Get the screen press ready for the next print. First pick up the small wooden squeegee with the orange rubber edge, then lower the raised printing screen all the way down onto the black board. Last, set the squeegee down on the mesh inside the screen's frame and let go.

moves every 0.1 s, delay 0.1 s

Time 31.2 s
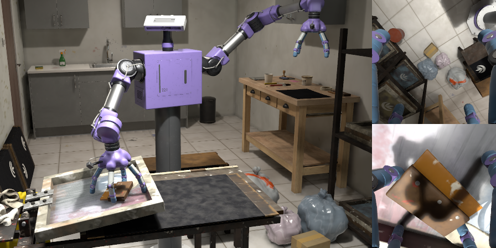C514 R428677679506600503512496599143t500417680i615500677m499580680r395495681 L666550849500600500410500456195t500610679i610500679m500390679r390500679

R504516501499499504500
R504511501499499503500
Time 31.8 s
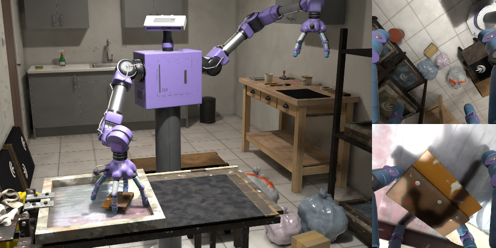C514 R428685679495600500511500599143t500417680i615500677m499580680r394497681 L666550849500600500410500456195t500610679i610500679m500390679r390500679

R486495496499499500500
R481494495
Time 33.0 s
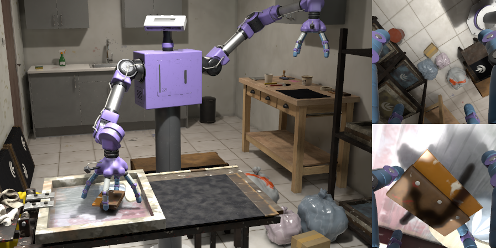C514 R418679675495600499510501600143t500418680i615500677m500580680r385500677 L666550849500600500410500456195t500610679i610500679m500390679r390500679

R489520503501502500500
R495526506
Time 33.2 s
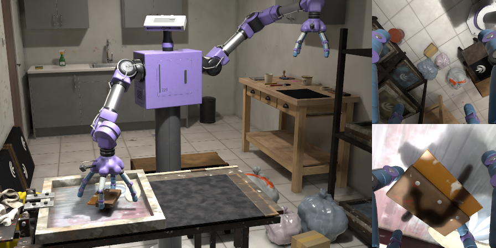C514 R415683675495600500511501599143t500418680i615500677m500580680r385500677 L666550849500600500410500456195t500610679i610500679m500390679r390500679

R498517504501501500500
R499507502 L500500500
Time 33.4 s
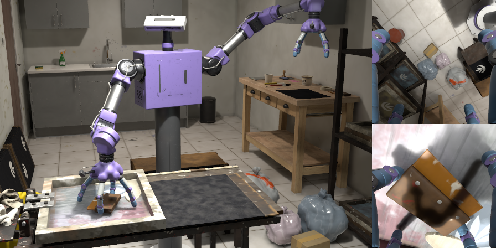C514 R415687676495600501512500599143t500418680i615500677m500580680r385500677 L666550849500600500410500456195t500610679i610500679m500390679r390500679

R500502501
hold
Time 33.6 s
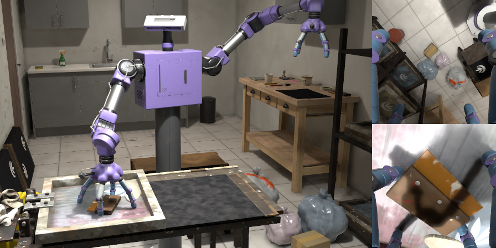C514 R414687676495600501512500599143t500418680i615500677m500580680r385500677 L666550849500600500410500456195t500610679i610500679m500390679r390500679

hold
R500500500t500516500m500477499
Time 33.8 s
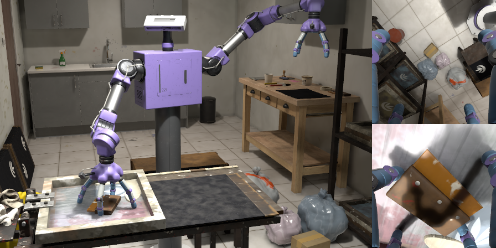C514 R415687677495600501512500599143t500418680i615500677m500580680r385500677 L666550849500600500410500456195t500610679i610500679m500390679r390500679

Rt500499500m500500501
Rt500498500m500502500
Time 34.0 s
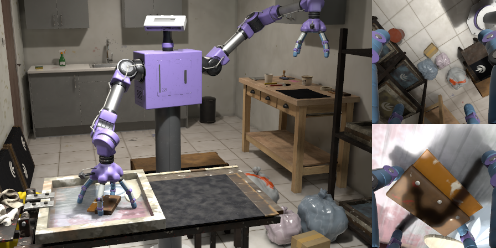C514 R414687677495600501512500599145t500416680i615500677m500581680r384500677 L666550849500600500410500456195t500610679i610500679m500390679r390500679

Rt500497500m500504500
Rt500497501m500503500
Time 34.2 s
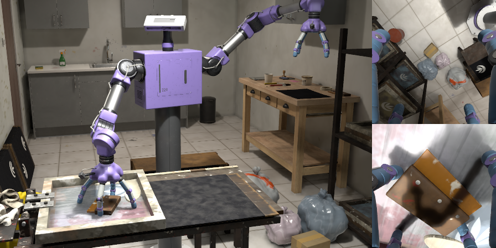C514 R414687677495600501512500599149t500414680i615500677m500583680r384500677 L666550849500600500410500456195t500610679i610500679m500390679r390500679

Rt500498500
R500498500t500491500i514500493m500512500r487500493
R500493500t500492499i521500489m500512499r479500489
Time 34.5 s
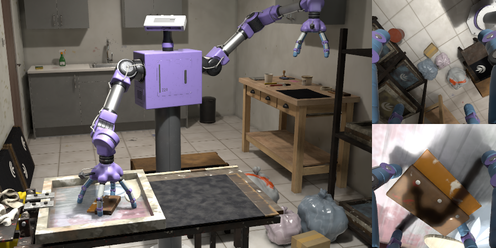C514 R414687677495600501512500599153t500412680i616500677m500585680r384500677 L666550849500600500410500456195t500610679i610500679m500390679r390500679

R500484500t500493499i517500490r482500490
R500475500t500497499i516500489m500505499r484500489
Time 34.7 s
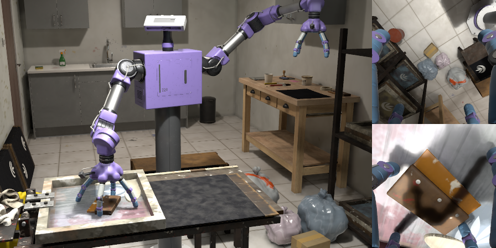C514 R414685677495600501512500599169t500405680i631500669m500594680r368500669 L666550849500600500410500456195t500610679i610500679m500390679r390500679

R499464499499500499500t500498499i511500491r490500492
R497455497498500497500i509500492r491500493
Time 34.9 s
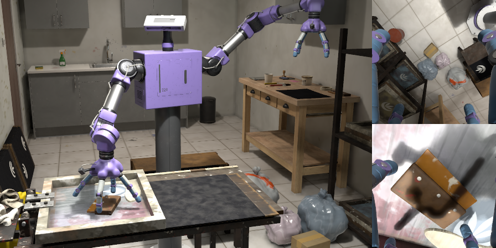C514 R415679677496600500512500599173t500404679i639500664m500597680r361500664 L666550849500600500410500456195t500610679i610500679m500390679r390500679

R496449495498500496500t500499500
R495447495498500496500i503500497r497500498
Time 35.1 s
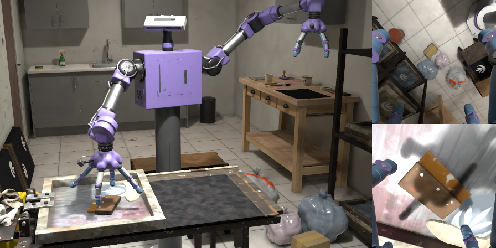C514 R414669676498600498512502599175t500403679i641500662m500597679r356500659 L666550849500600500410500456195t500610679i610500679m500390679r390500679

R496458496498500497500i503500498
R498480498i506500495
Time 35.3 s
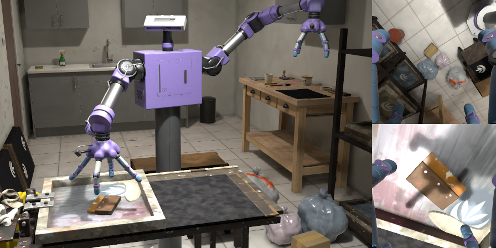C514 R413658675501600496512504599175t500402679i640500663m500597679r355500659 L666550849500600500410500456195t500610679i610500679m500390679r390500679

Ri505500496
Ri504500497
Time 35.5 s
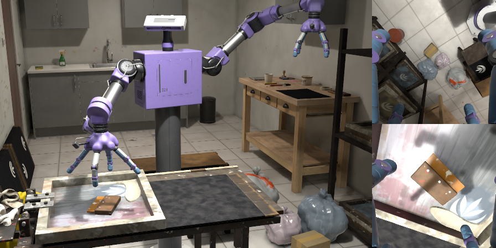C514 R413655674501600496512504599175t500402679i644500660m500597679r355500658 L666550849500600500410500456195t500610679i610500679m500390679r390500679

hold
hold
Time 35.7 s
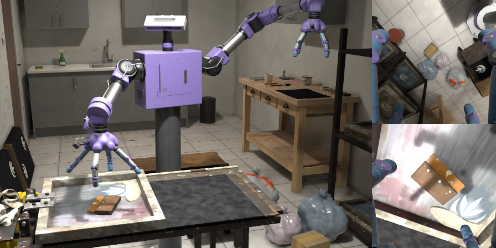C514 R413655674501600496512504599175t500402679i646500658m500597679r354500658 L666550849500600500410500456195t500610679i610500679m500390679r390500679

R500500500
hold
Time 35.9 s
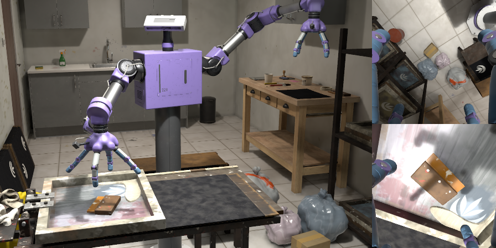C514 R413655674501600496512504599175t500402679i645500658m500597679r354500658 L666550849500600500410500456195t500610679i610500679m500390679r390500679

hold
hold
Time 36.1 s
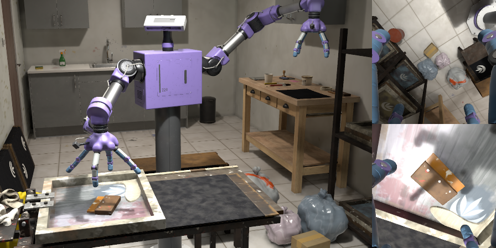C514 R413655674501600496512504599175t500402679i645500658m500597679r354500658 L666550849500600500410500456195t500610679i610500679m500390679r390500679

hold
hold
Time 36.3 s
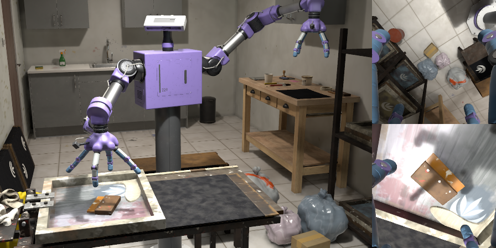C514 R413655674501600496512504599175t500402679i645500658m500597679r354500658 L666550849500600500410500456195t500610679i610500679m500390679r390500679

done
